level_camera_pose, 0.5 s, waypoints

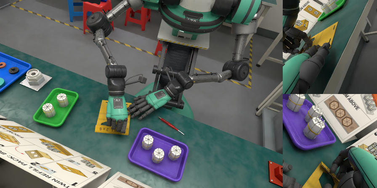R -10 662 389, -1 99 -16, 17 -16 -97, 13, tips 17 25 106, 18 63 106, 6 43 74, -10 40 66, -22 39 60. L 100 705 509, -20 97 -11, 88 23 41, 29, tips 55 -104 74, 27 -142 98, 4 -154 101, -17 -144 99, -40 -121 88. Base. Camera 1470, 8 75 65, 99 -11 0
R497665347499599484517484403013t500500500i500500500m500500500r500500500l500500500 L525676377480597489588523541029t500500500i500500500m500500500r500500500l500500500 B500500500

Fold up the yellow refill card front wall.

R497668350500600500517500401016i499505502m500501500r500500499 L526680377487599493589515542015i500507507m499520517r499499499l499498497
